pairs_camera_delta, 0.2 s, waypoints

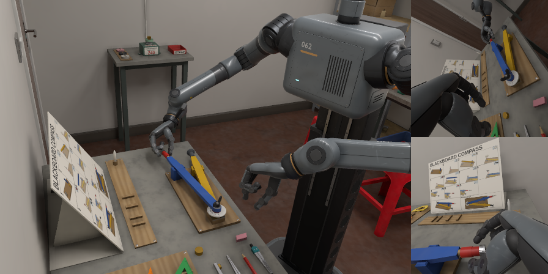R -159 61 1369, 24 92 -31, -93 13 -34, 15, tips 17 25 123, 25 68 125, 6 43 74, -13 40 66. L 120 162 931, -40 88 23, 71 46 -53, 14, tips 17 -25 124, 25 -68 125, 6 -43 74, -13 -40 66. Camera 791, 6 -87 -49

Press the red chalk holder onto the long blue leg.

R: position x=-11 y=-12 z=+20 rotation rx=-0.3 ry=-0.8 rz=-0.2 grip=+1 thumb thumb_x=+0 thumb_y=+0 thumb_z=+0 index index_x=+0 index_y=+0 index_z=+0 middle middle_x=+0 middle_y=+0 middle_z=+0 ring ring_x=+0 ring_y=+0 ring_z=+0 | L: position x=+0 y=+1 z=+0 rotation rx=-0.2 ry=+0.0 rz=-0.1 grip=+1 thumb thumb_x=+1 thumb_y=+0 thumb_z=+0 index index_x=+0 index_y=-1 index_z=+0 middle middle_x=+0 middle_y=+0 middle_z=-1 ring ring_x=+0 ring_y=+0 ring_z=-1
